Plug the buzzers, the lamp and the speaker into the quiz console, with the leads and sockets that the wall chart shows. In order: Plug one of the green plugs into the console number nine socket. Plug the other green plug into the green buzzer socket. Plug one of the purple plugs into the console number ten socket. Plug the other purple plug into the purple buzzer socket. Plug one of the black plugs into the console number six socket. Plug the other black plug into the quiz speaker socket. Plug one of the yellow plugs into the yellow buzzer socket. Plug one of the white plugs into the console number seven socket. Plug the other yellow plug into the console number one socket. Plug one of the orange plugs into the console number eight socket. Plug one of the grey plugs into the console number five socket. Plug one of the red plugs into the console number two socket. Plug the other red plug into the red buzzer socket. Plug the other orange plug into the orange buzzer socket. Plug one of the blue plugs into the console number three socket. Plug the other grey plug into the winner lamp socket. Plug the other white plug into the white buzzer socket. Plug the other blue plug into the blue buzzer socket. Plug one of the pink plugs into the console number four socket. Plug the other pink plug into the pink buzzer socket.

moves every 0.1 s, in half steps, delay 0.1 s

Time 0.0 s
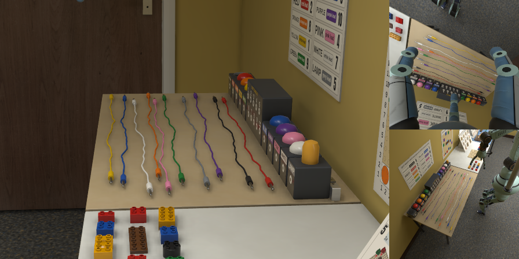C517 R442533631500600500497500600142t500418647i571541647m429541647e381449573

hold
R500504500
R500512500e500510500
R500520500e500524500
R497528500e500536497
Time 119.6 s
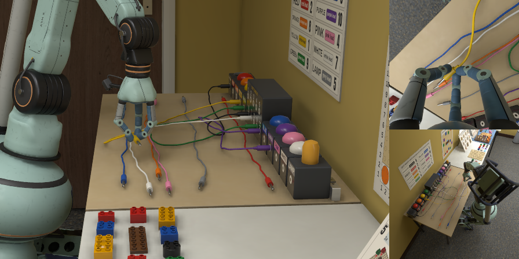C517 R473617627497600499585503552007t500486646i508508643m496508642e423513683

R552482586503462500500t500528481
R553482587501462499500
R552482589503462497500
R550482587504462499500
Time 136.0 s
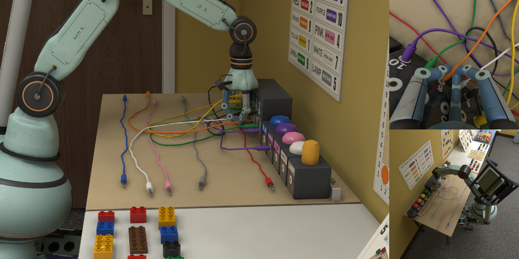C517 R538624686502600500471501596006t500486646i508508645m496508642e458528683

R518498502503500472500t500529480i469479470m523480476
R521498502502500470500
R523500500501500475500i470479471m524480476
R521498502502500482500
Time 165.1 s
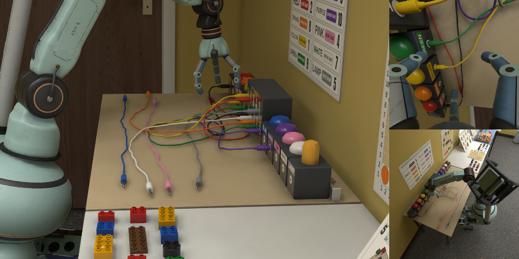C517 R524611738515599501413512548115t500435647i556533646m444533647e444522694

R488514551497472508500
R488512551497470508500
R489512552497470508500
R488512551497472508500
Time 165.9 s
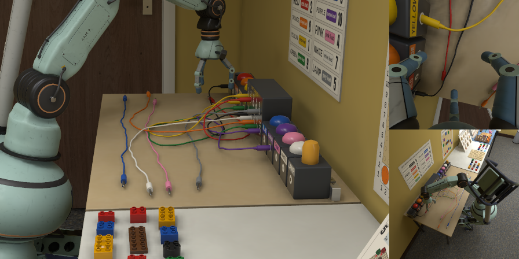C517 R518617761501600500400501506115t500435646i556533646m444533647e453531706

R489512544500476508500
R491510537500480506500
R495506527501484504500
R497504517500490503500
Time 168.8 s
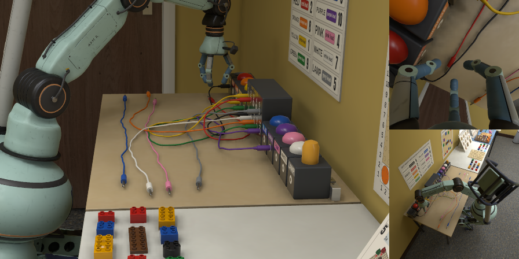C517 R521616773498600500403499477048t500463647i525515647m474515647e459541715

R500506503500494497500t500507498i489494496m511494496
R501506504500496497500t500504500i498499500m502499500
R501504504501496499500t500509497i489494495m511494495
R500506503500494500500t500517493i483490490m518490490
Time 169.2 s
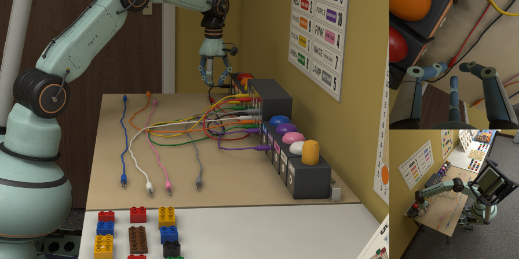C517 R521618774501600500404501474025t500476646i516510645m484510645e458540716

R501506501499494499500t500499501i504502502m496502502
R500506503500496497500m490505504
R500506503500496497500i513508506
R500506503500494497500
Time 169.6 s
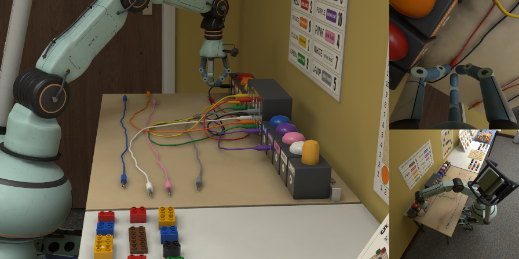C517 R521619775502600500405502470019t500481645i514508645m486508645e458541716

R501506504
R501504504501496499500
R500504503501496499500
R499504501
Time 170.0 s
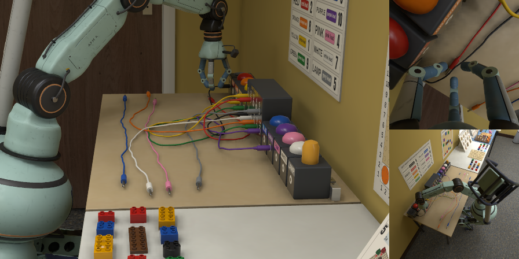C517 R521620775503600500406503467031t500477647i520512646m480511646e458541716

hold
hold
hold
R497514500499498499500
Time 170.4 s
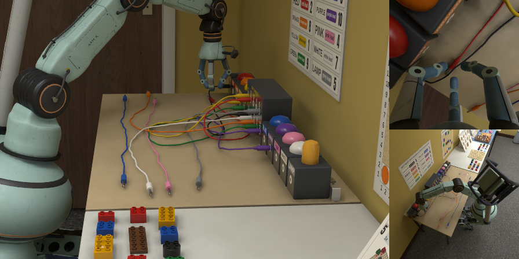C517 R521621776503600501406504466031t500477647i520512646m480511646e458541716

R494528497
R493534498
R494532497
R496528498
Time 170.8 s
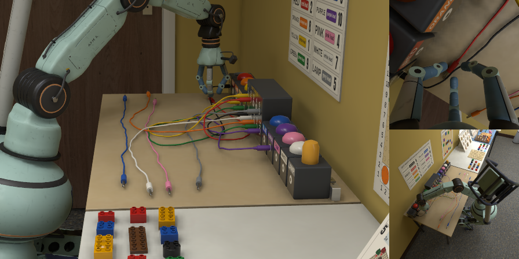C517 R520626775504600500406504465031t500477647i520512646m480511646e458541717

R499518499
R501508501
R504504502
R503508500
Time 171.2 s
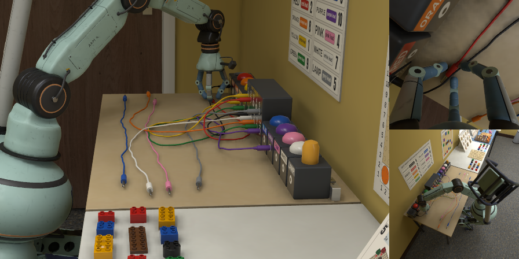C517 R520630775504600500406504465031t500477647i520512646m480511646e458541717

R500514500499500501500
R500512500
R500512500
Ri501500501
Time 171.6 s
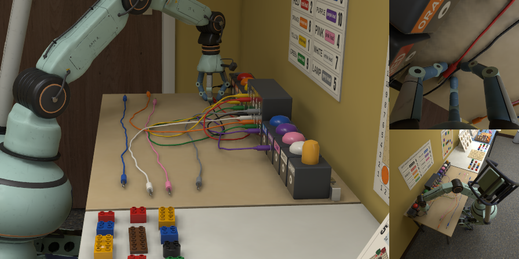C517 R520631775504600499406503465031t500477647i520512645m480511646e459543718

Ri501500502
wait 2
Rt500505500i498499502m504498501
Ri498499501m504498500
Rt500505500i502501501m505498500
Rt500506500m505497500
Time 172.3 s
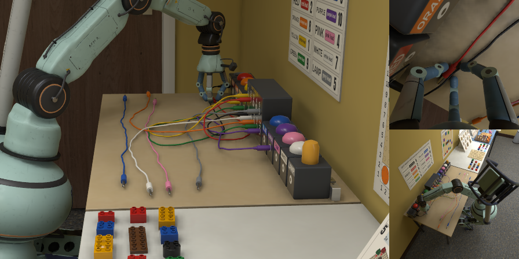C517 R520631775504600499406503465026t500480647i519511646m482510647e459543718

Rt500506500m505497500
Rt500500499m505497500
Ri502501501m506496499
Rm506496499
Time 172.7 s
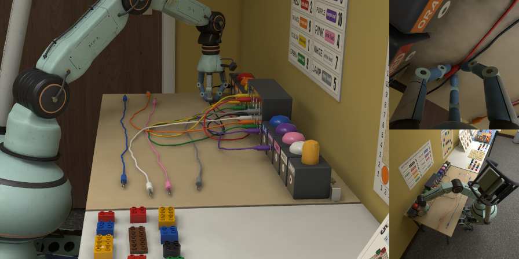C517 R520631775504600499406503465023t500483648i520511646m485509647e459543718

Rm506496499
Rm506496499
Rt500501500m506496499
Rt500501500i502502501m506496499
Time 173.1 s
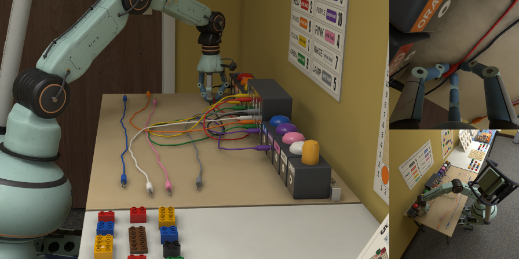C517 R520631775503600500406503465022t500480647i521511645m488507648e459543718

Rt500501500m506496499
Rm507496499
Rt500509496i492496497m511493493
R501512499t500520490i479489489m523486482
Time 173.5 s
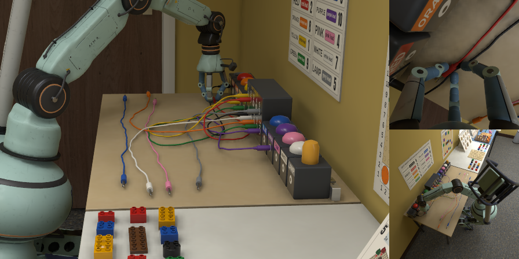C517 R520631775503600500406503465021t500479647i521511646m491506648e459543718

Rt500530482i467482478m533480468
Rt500530481i466481475m533479466
Ri475486481m529478468
Rt500527483m528478470
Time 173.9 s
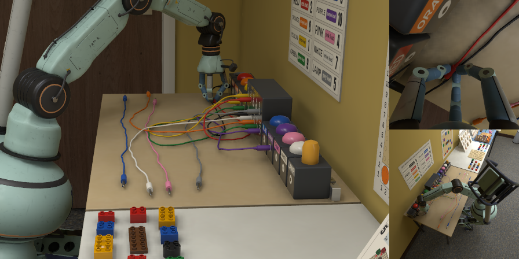C517 R520632775504600500406503465007t500484645i511507641m499507644e459543718

R499506499500500500500
hold
hold
R500506500
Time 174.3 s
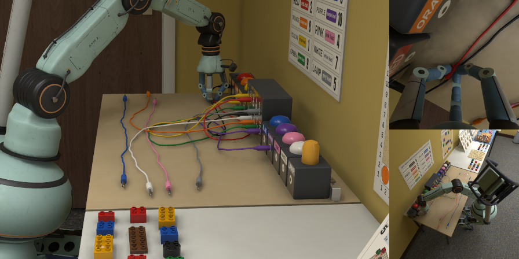C517 R520632775504600500406504465007t500485645i511507641m500507644e459542718

hold
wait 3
Rt500524485i478487484m525481474
R499504499t500512493i489493494m509490489
R499502499t500497500i503502503m489503500
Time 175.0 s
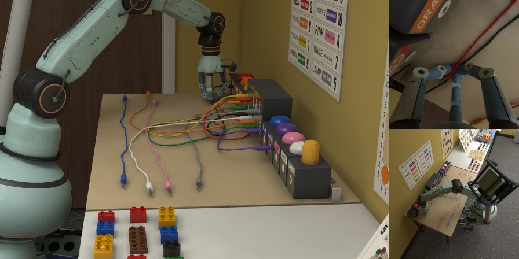C517 R520632775504600500406504465008t500485644i511507641m500507644e459543718

Rt500492502i509505505m480505503
R500500500t500491503i511506506m479508504
R500498500t500492502i512506505m482505503
R500490500t500497501i511506505m493502501
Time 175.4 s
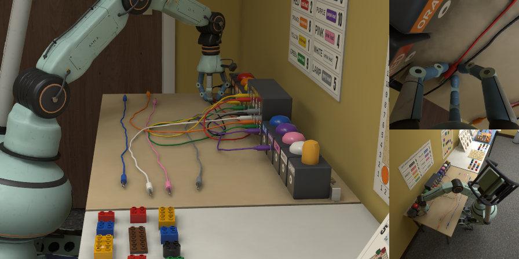C517 R520631775504600500406504465026t500477647i515509644m482512646e459542718

R500478500t500500499i510505504m499499500
R504462502i508504502m502499500
R508454503t500501500i499499499m502499500
R510462502500498500500i496498498
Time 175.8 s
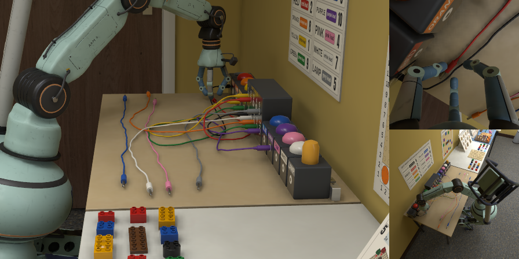C517 R521627775504600500406503465036t500476646i525514649m478512647e458542717

R508476500i495497498
R506490500
hold
hold
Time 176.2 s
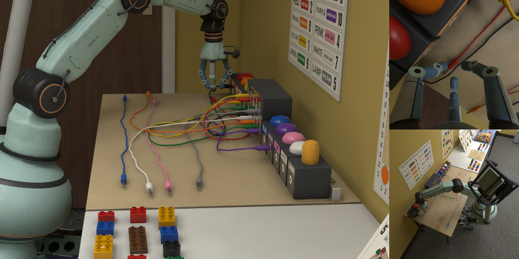C517 R522621776504600500407503464032t500476647i521512647m479512646e459542717

R500500500
R500502500
R496512501500504500500
R493526501500508500500
R493532501500508500500
R493534501500508500500
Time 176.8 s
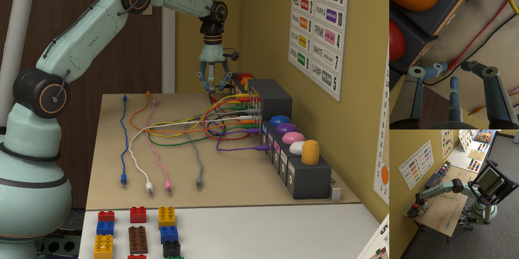C517 R522624776504600500406503467032t500476647i521512647m479512646e459542717

R494526500
R497516500
R493508498
R486506497
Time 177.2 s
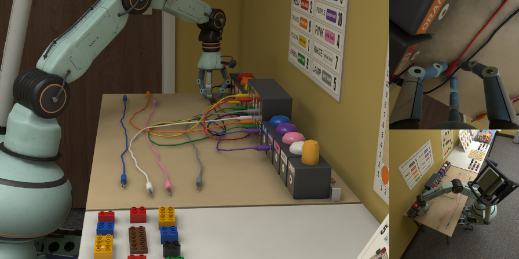C517 R521629776504600499405503470032t500476647i521512647m479512646e459543718

R490508498
R497512500
R500512500
R500510500
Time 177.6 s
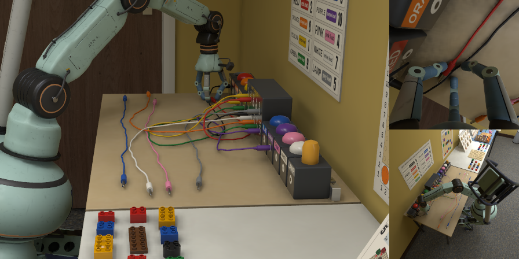C517 R519631776504600499405503470032t500476647i521512646m479512646e458542717

R500510500
hold
hold
Rt500506499i498499501m504498500
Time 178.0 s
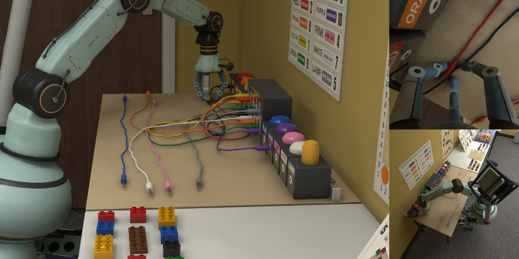C517 R519631775504600499405503470031t500476647i520511645m479512646e458542718

Rt500506500
Rt500501500m504498500
Rt500497500i502502501m504498500
Rt500497500m504498500
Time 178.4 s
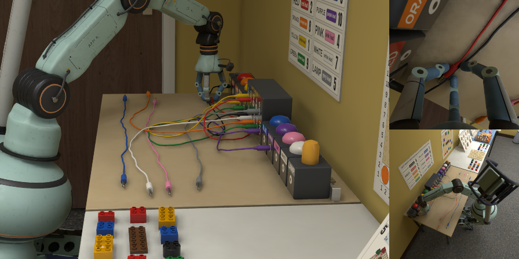C517 R519631775504600499405503470026t500480647i520511646m483510646e458542718

Rm504498500
Rm504497500
Rm504497500
Rm504497500
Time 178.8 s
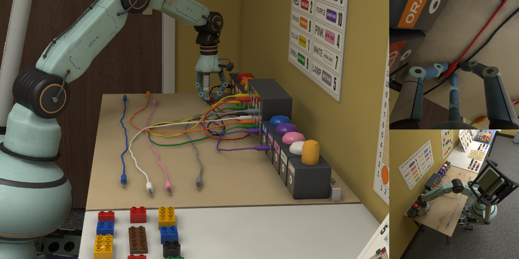C517 R519631775504600499405503470025t500477647i521511645m487508647e458542718

Rm504497500
Ri502502501m505497500
Rm505497499
Rm506497499
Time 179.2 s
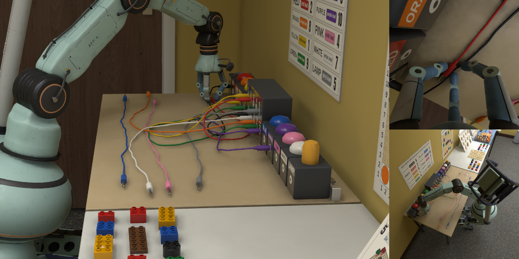C517 R519631776504600499405503470023t500477647i521511645m490506647e458542718

Rm506497499
Ri502502501m505497499
Rm506496499
R501510499t500506498i496499499m506496496
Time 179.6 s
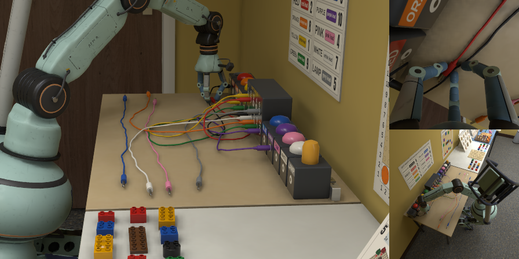C517 R518631776504600500405504470022t500476647i522511645m493505648e458542718

Rt500516493i484492493m518489487
Rt500527486i471485483m529483473
Rt500531481i465481475m535480464
Ri469483477
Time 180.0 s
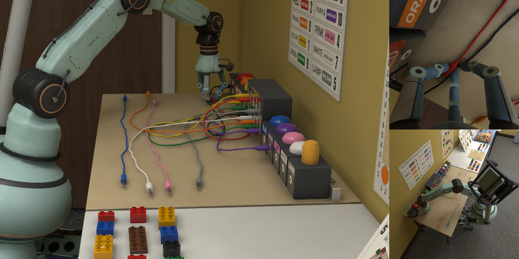C517 R519631776504600499405504470014t500480646i517509643m496504646e458542718

Rt500528483i477488483m528478469
Rt500523487i479490486m525480473
Rt500517491i483491489m522481478
Rt500512495i487493493m518483483
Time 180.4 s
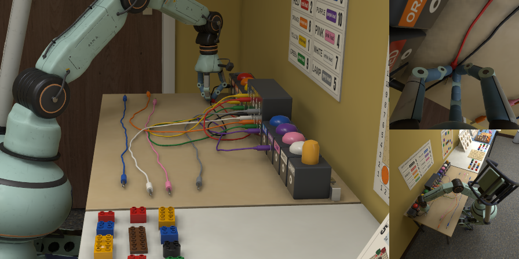C517 R519631776504600500405504470004t500487642i511505640m502505644e458542717

Rt500508497i491496497m514486488
Rt500505499i496499499m509489492
Rt500501501i500502502m504491496
Rt500499501i504504503m501493498
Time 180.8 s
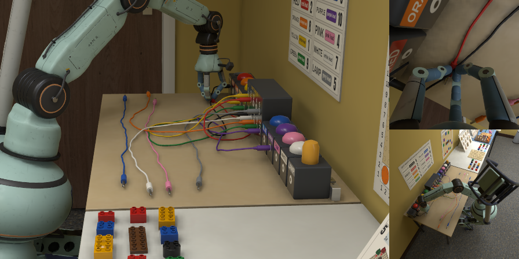C517 R519631776504600500405504470005t500486643i512505641m502505644e458542717

hold
Rt500500501i503503503m502493498
hold
hold
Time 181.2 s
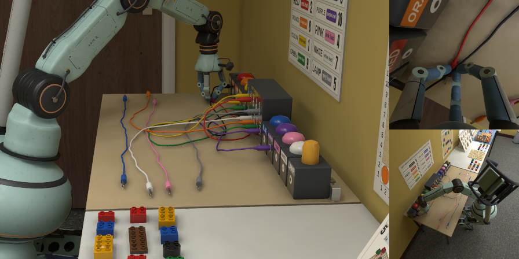C517 R519631776504600500405504470007t500485644i513506642m501505645e458542717

Ri501502502
Rt500501500
hold
hold
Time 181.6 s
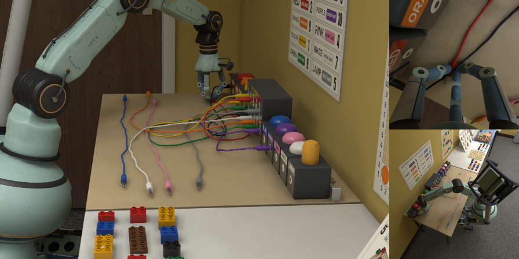C517 R519631776504600500405504470007t500485644i513506642m501505645e458541717

R501506499
R499498499
R493488504
R483480508i500501501m503493497
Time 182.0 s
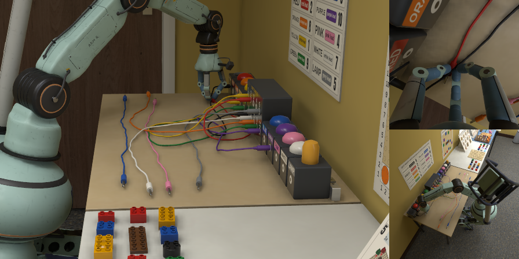C517 R518630776504600499405504470008t500484645i515507643m501504645e458541717

R471484516t500503499i499500500
R463494522i497499499m504495497
R460504527t500504499i496498499m505495496
R464508529t500505498i495498498m507494495
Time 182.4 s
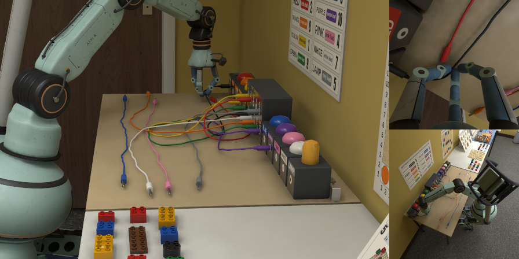C517 R512628779504600499405503470006t500485645i514508644m501502645e455539718

R471512528t500506498i495497498
R477514525t500507497i494497497m509492493
R484512518t500508497i493496497m510492493
R488508511t500509496i492496496m511491491
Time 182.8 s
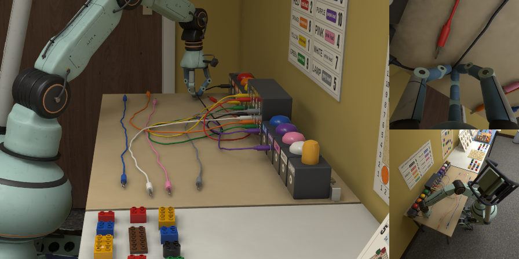C517 R506630785504600499405503470004t500486645i513507644m501501645e453540720

R493504507i491496496m512491491
Rt500511495i490495494m514490489
Ri489495494m515490489
Rt500513494i489494493m516490487
Ri489494493m516490487
Rt500507496i493497496m507495492
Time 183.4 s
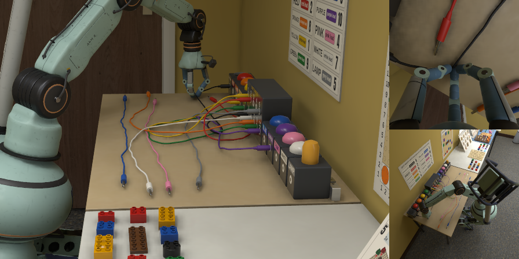C517 R505631786504600499405503470003t500486645i511506643m501500645e453540721

Rt500498500i502502501m491504499
Rt500491502i509506504m480511502
Rt500490502m477512502
Rt500491502m481510503
Rt500494501m492504501
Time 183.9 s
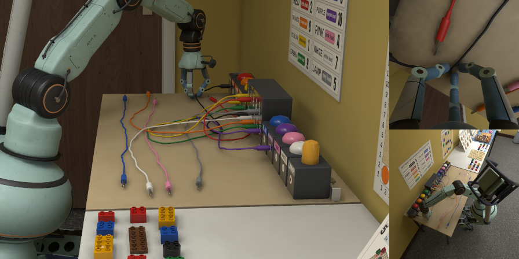C517 R505631786504600499405503470021t500479646i517510646m487508646e453540721

hold
Rt500498500i501501500
hold
R500498500t500500499
R500492500t500501500
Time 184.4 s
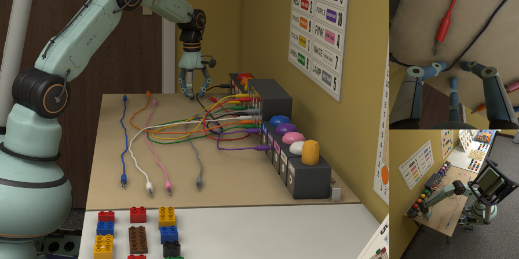C517 R505631786504600499405503470033t500474647i520512647m479512647e453540721

R501482499
R506470497500496500500t500502500
R514462492500494500500
R529468484500490500500t500502500
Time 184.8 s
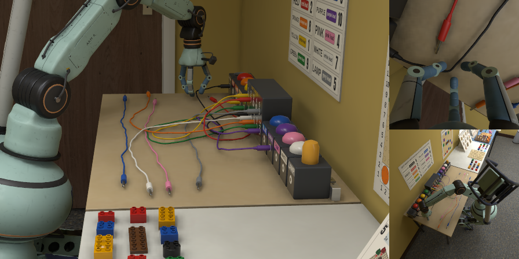C517 R505627786504600500405503469033t500475647i520512647m479512647e452539721

R542482474501488501500t500501500
R552490470501488501500
R552492470500486500500
R544494474500488500500
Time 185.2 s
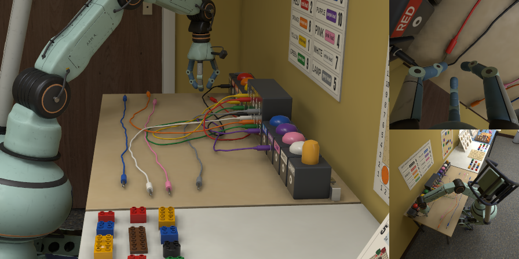C517 R513622781503600501408503462032t500476647i520512647m479512647e455539718

R539496477500490500500
R526498484
R517498489499496499500
R507498496
